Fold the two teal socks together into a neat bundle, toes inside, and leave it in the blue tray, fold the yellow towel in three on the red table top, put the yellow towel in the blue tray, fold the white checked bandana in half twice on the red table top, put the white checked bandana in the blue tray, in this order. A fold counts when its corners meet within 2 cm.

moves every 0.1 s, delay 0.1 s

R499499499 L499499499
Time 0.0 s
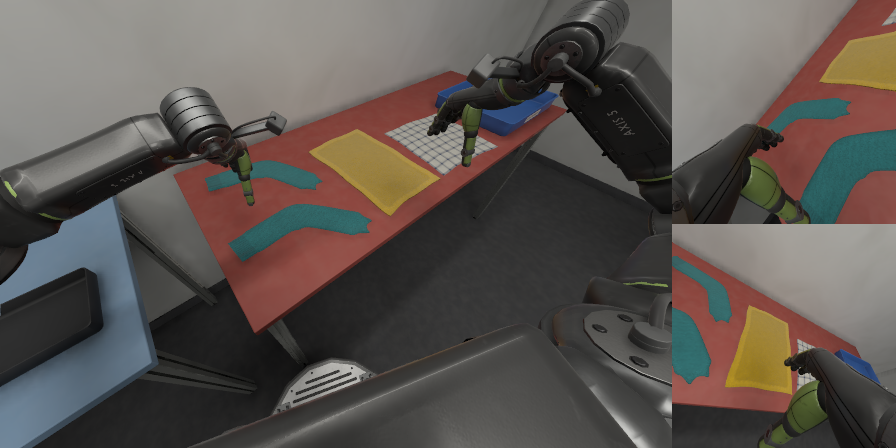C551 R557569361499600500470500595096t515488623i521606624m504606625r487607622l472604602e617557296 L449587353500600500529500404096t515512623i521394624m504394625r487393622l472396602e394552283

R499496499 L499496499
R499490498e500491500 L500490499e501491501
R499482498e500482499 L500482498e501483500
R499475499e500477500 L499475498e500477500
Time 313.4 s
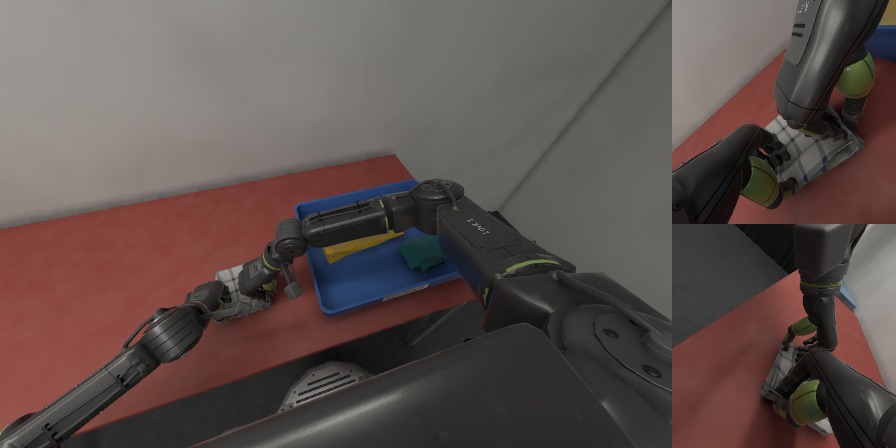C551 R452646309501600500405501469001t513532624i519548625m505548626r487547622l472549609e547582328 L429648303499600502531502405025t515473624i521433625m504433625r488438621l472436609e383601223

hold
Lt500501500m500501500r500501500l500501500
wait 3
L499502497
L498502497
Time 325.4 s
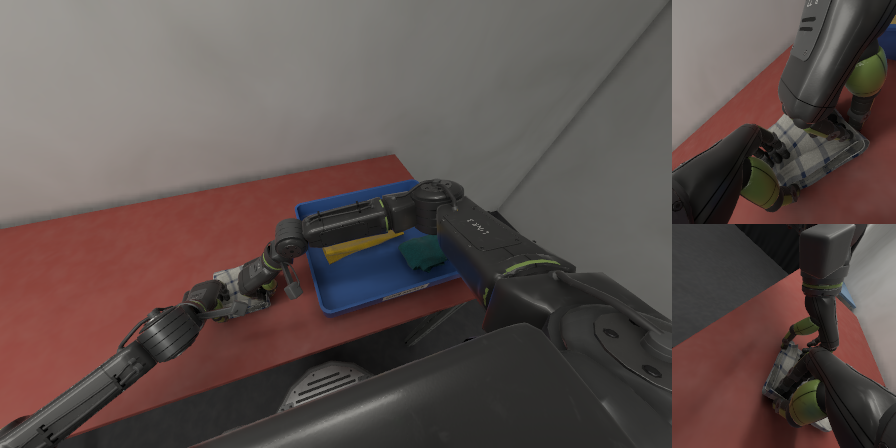C551 R452646309501600500405501469001t514532624i519548625m505548626r487547622l472549609e547582329 L427648304500600503530502405036t515481625i521430625m504429624r488431622l472429609e382600222

L499503502t502478495i500509498m500505499
L499502501i499509498m500505499r500503500l500503500
L500502500t500495499i499505499m500503500r500504500l500504500
L500502500500500500500t499503502i500501501m500501501r500504500
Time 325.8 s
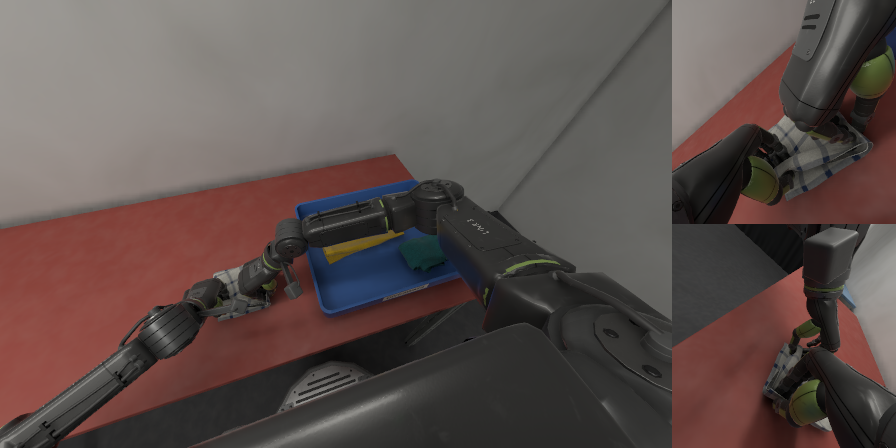C551 R452646309501600500405501469001t514532624i519548625m505548626r487547622l472549609e547582328 L427649305500600503530503405010t517462621i520439623m504435623r488435621l472434609e382600222

L500502500t499506502r500503500l501503500
Lm500500501r500503500l501503500
L501503499t500504501r500503500l500503500
Lt500503501i500498501
Lt500503501i500497501
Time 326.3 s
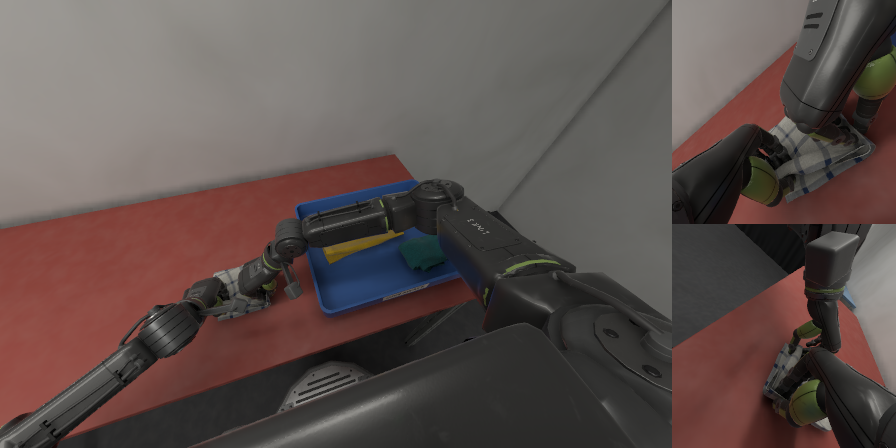C551 R452646309501600500405501469001t514532624i519548625m505548626r487547622l472549609e547582328 L427648306500600504530503405015t516468623i521440624m505436624r488441621l472438609e382600223

hold
Lt500503501m499499502
Lt499512500
Lt499513500
Lt499514500
Lt499508500
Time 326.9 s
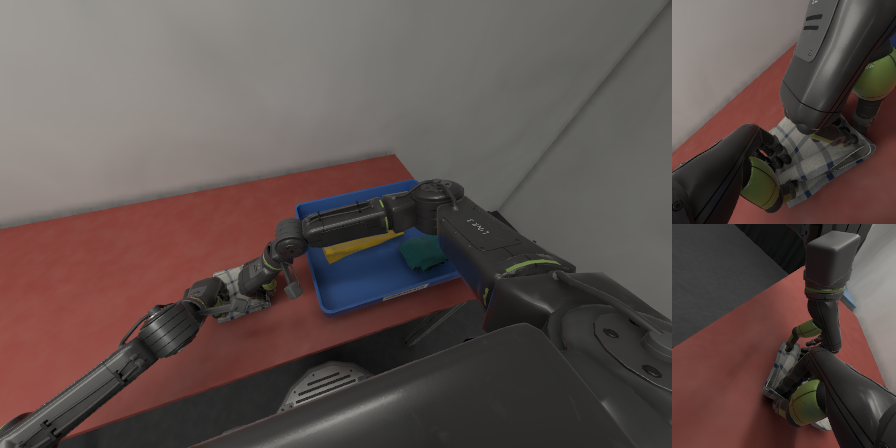C551 R452646309501600500405501469001t514532624i519548625m505548626r487547622l472549609e547582328 L427648306500600504530503405026t515479623i521440624m504438624r488441621l472439609e382600223

Lt499503501m500498501
hold
hold
Lt500500501
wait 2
Lt500501501
Lt500503501
Lt500505501
Lt501493501
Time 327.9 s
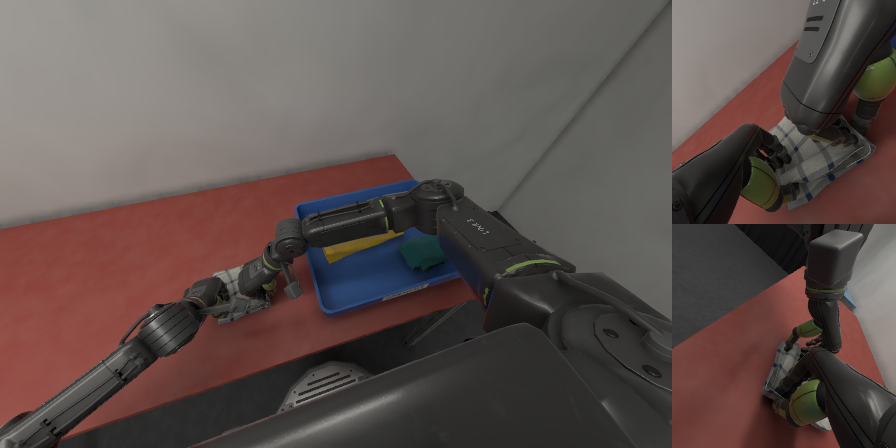C551 R452646309501600500405501469001t514532624i519548625m505548626r487547622l472549609e547582328 L427648306500600503530503405027t514480625i521438624m504437624r488441621l472439609e382600223

Lt500494501
hold
hold
hold
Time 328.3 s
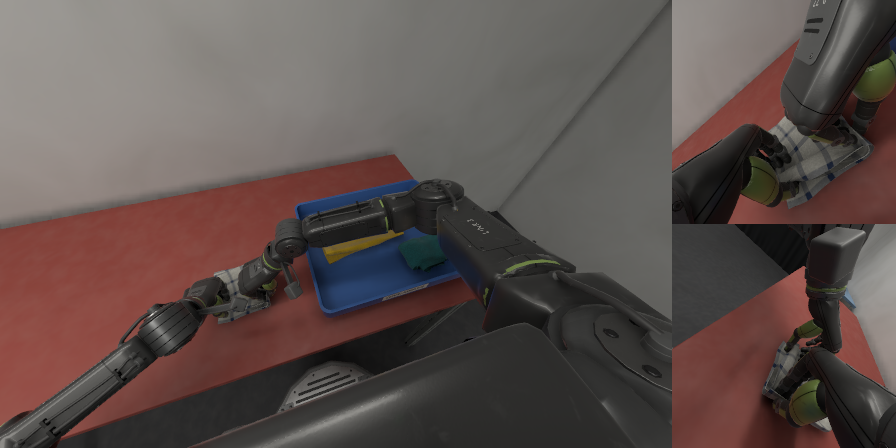C551 R452646309501600500405501469001t514532624i519548625m505548626r487547622l472549609e547582329 L427648306500600502530502405026t514478626i521438625m504436625r488441621l472439609e382600223

hold
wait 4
L500504499503500502500
L500503497508500503500
L500503496508500503500
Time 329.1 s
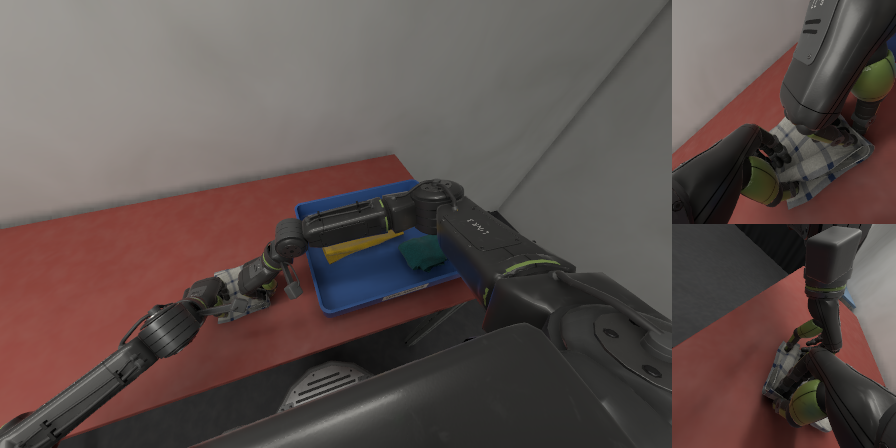C551 R452646309501600500405501469001t514532624i519548625m505548626r487547622l472549609e547582328 L427648306499600507530507405026t514478626i521438625m504436625r488441621l472439609e382600222

L500505497505500502500
hold
L500499500499500500500
hold
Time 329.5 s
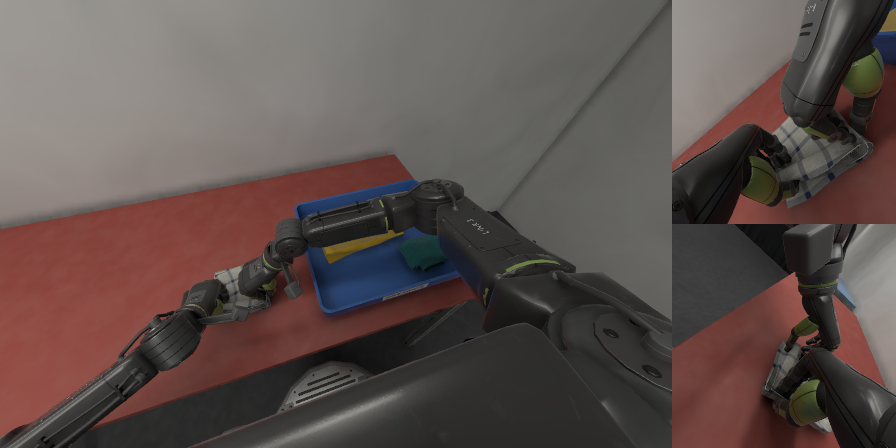C551 R452646309501600500405501469001t514532624i519548625m505548626r487547622l472549609e547582329 L427647305498600509530510405023t514475626i521438625m504436625r488441621l472439609e382600221

hold
hold
L502499498t500499500
hold
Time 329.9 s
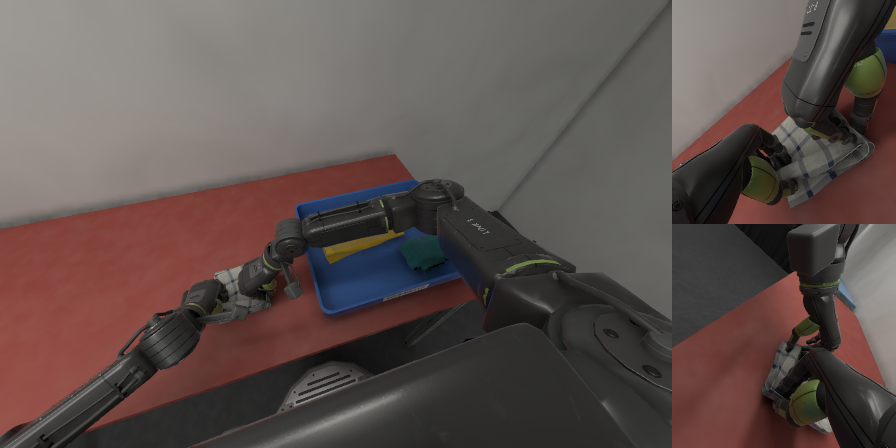C551 R452646309501600500405501469001t514532624i519548625m505548626r487547622l472549609e547582328 L427647305498600510530510405022t514474626i521438625m504436625r488441621l472439609e382600220

hold
Lt500502500i500494501m500495500r500496500l500495500
Lt500505499i500495500r501496499l500492501
Lt500506498i500495500m500495500r501496499l500492501
Lt500505499i500495500m500494500r500495500l500492500
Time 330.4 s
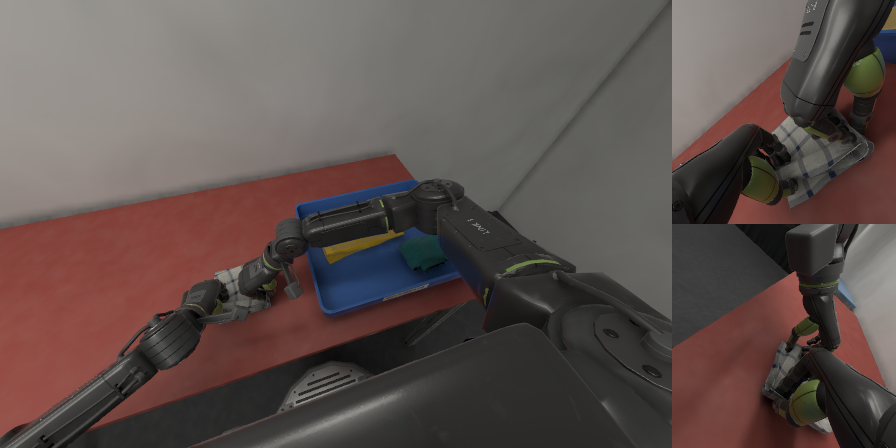C551 R452646309501600500405501469001t514532624i519548625m505548626r487547622l472549609e547582328 L427648305498599510530510405028t514476625i521433625m504431625r488437621l472432610e383600220

Lt500502499i500494500m500494500r500494501l501494500
Li500493500m500494500r500494501l501494499
Li500495500r500494501l500494499
Lr499494500
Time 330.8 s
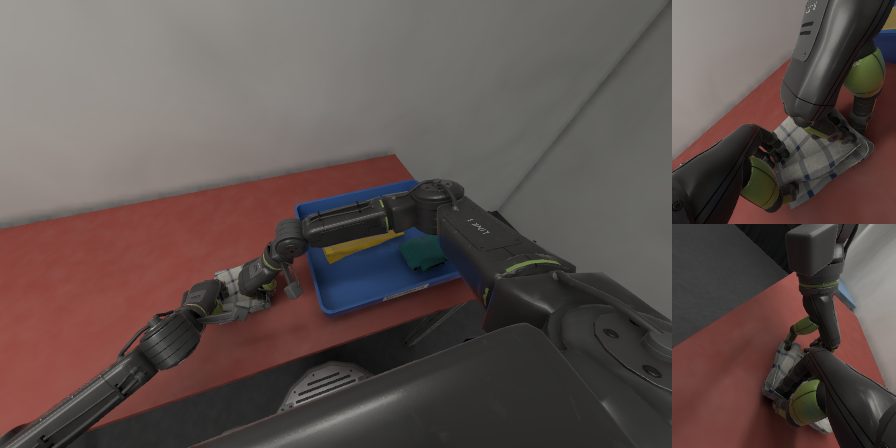C551 R452646309501600500405501469001t514532624i519548625m505548626r487547622l472549609e547582328 L427648305498599510530510405039t514479624i521426625m504424625r488431622l473425610e383600220

Lr499494500
Lr499495500
Lr500497500
hold
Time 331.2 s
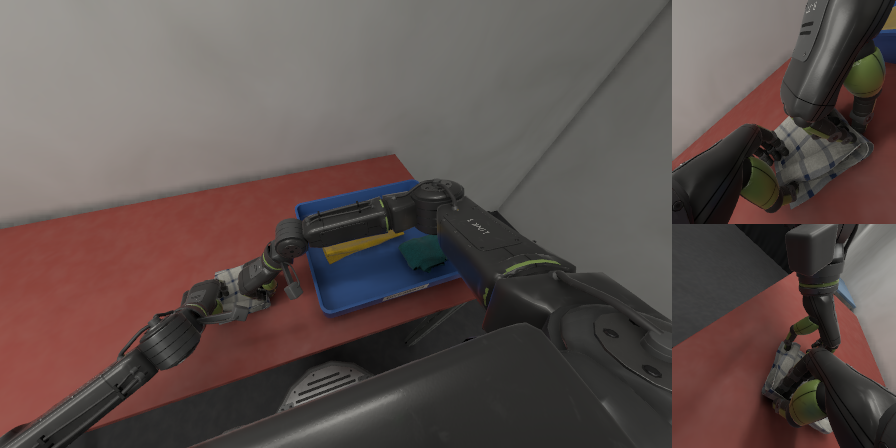C551 R452646309501600500405501469001t513532624i519548625m505548626r487547622l472549609e547582328 L427648305498599510530510405040t514479624i521424625m504423625r487423622l472421609e383600220

Lt501501500r500504500l500504500
L501500500498500499500t501502500i500501500m500502500r500502500l500502500
L501502501496500499500r500501500
L501503501497500499500
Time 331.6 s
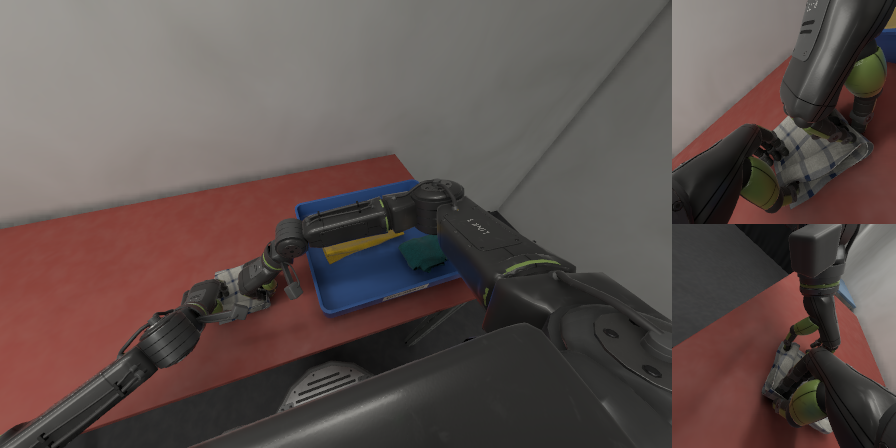C551 R452646309501600500405501469001t514532624i519548625m505548626r487547622l472549609e547582328 L427648306499600507530507405040t515480624i521425625m504425625r487425622l472423609e383600221

L501503499t500501501
L501503498499500500500t501498500i500501500r500505500l501504500
Lt501493500i500503500m500502500
L500503499t502490499i500505500m500503500l500504500
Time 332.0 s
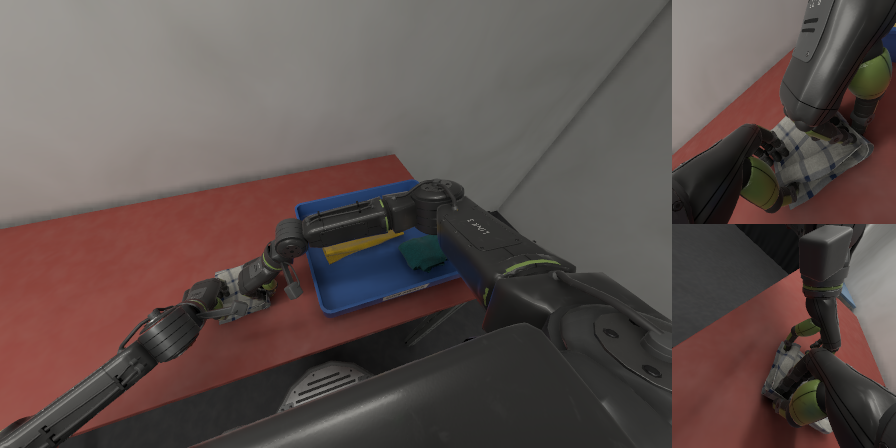C551 R452646309501600500405501469001t514532624i519548625m505548626r487547622l472549609e547582328 L427648306499600505530505405038t514479624i521426625m504426625r487429622l473426609e382600222

Lt501493500r500502500l500503500
Lt501497500m500503500r500503500l500503500
Lr500504500l500504500
Lt500501500m500502500
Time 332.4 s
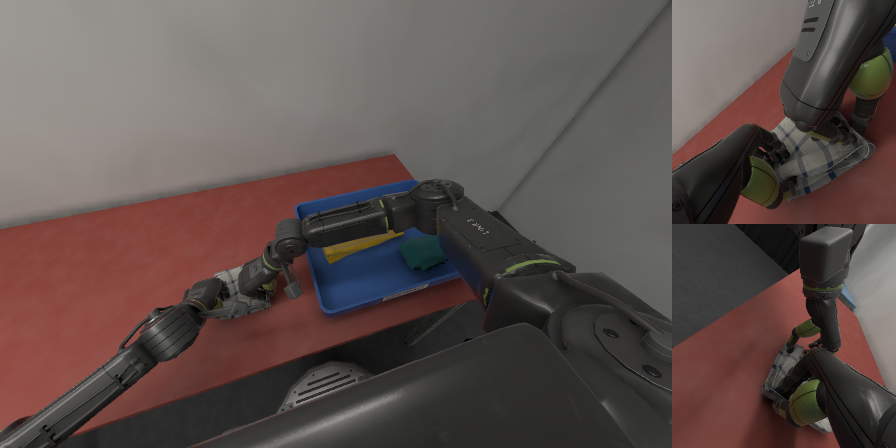C551 R452646309501600500405501469001t514532624i519548625m505548626r487547622l472549609e547582328 L427648306499600506530506405028t515473623i521430625m504429625r487432622l472430609e382600222

Lr500502500
Li500501500m500502500l500501500
L501502499500500501500t501494499i500504499m500503499
L500503500501500501500t501487497i500508498m500505499
L500503501t501484496i500509498m500505499r500501500l500501500
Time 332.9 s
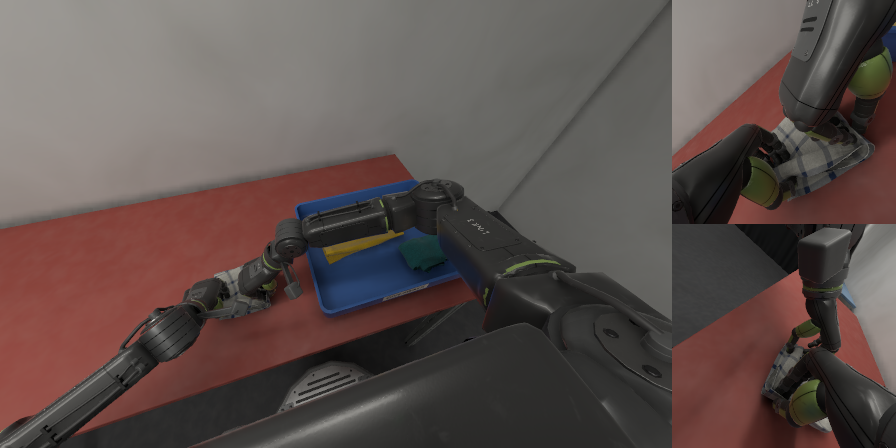C551 R452646309501600500405501469001t514532624i519548625m505548626r487547622l472549609e547582328 L427648306499600506530507405021t516469622i521434624m504432624r487434622l472432609e383601222

L499502501t501487497i500507499m500505500r500502500l500502500
L499502502501500500500t500491498i500505500m500504500r500503500l500503500
L500502501t500494499i500504500m500504500r500503500l500503500
L500503500t500494498i500505499m500504500r500504500l500504500
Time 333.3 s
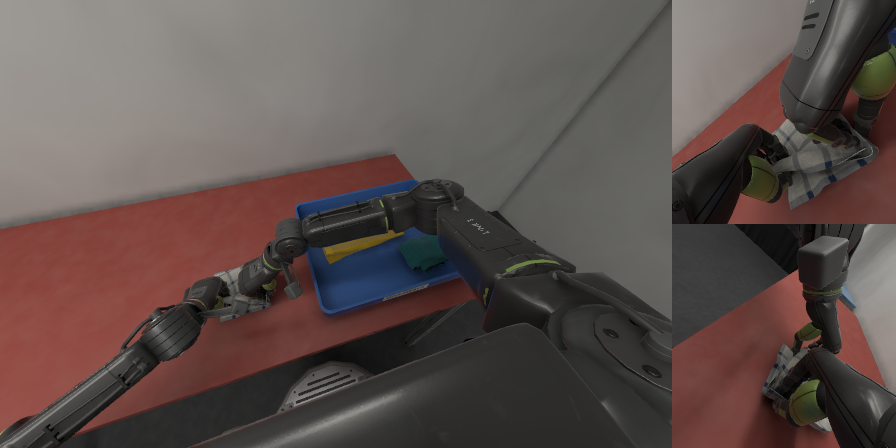C551 R452646309501600500405501469001t514532624i519548625m505548626r487547622l472549609e547582328 L427649307499600508530508405005t516459621i521441623m504437623r487437622l472435609e383601222

L500503501500500501500t501493498
L499503501t501492497i500505499m500504500r500503500l501503500
L499503501501499501500r500502500
L499503502t500491497r500502500l500502500
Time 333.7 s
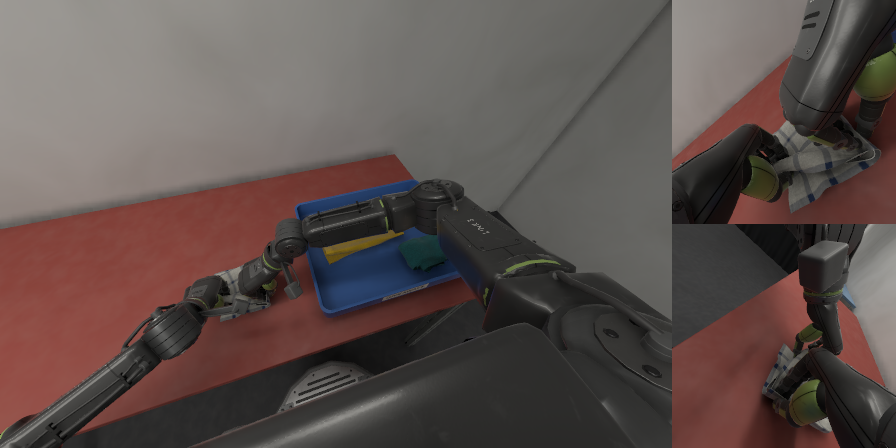C551 R452646309501600500405501469001t514532624i519548625m505548626r487547622l472549609e547582328 L426649309498600510530510405003t517459621i521442624m504440624r487441622l473439609e383601222

Lt500490497i499505499m500503500r500502500l500502500
L499502501500500500500i499506499
L499503501t501489496r500502500l500502500
L499503501500500501500i500507498m501504499r500502500l500502500
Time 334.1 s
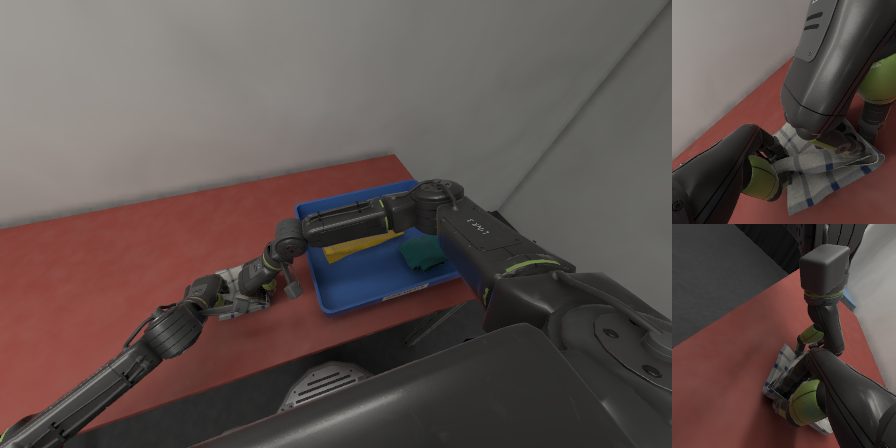C551 R452646309501600500405501469001t514532624i519548625m505548626r487547622l472549609e547582328 L426649310498599511530511405003t516459622i520442624m504441624r487443622l472441609e383601222

L500503500500500501500t501488496i500507498r500502500
L500503499
L500503498500500500500i500508497l500501500
Lm500504499r500502500
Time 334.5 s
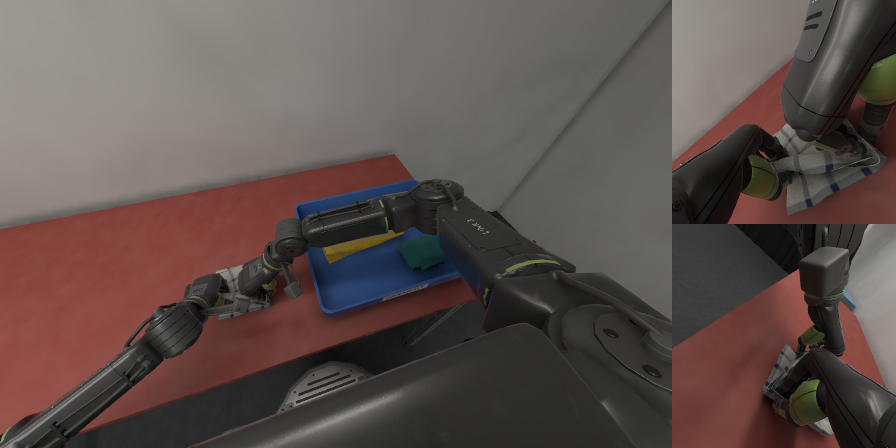C551 R452646309501600500405501469001t514533624i519549625m505548626r487547622l472549609e547582328 L426648310498599511530512405002t516459622i521442625m504442624r487444622l472443609e383602222

Lt501487495
L500503499
hold
L500502499
L500497500497499500500
L499491501494499500500i499509497l500501500
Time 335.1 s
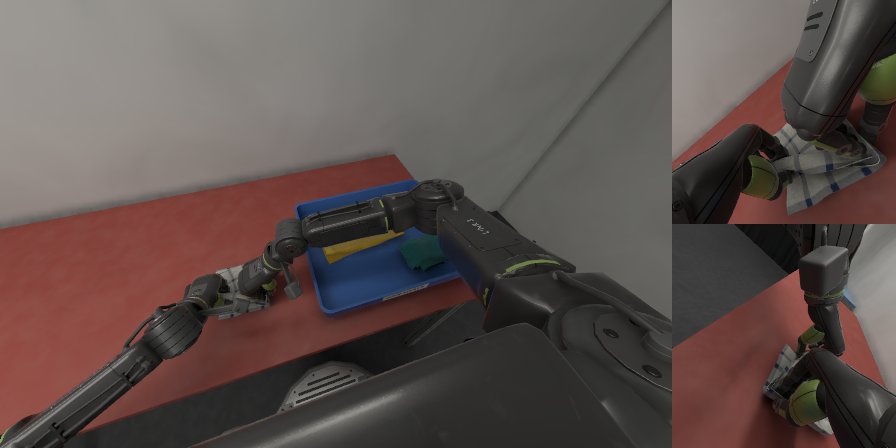C551 R452646309501600500405501469001t514533624i519549625m505548626r487547622l472549609e547582328 L426648310498600510530510405001t517459622i521442624m504443624r487445622l472443609e383602223

L499488502494499500500
L500488501496500499500
L501492500498500499500m500504499
hold
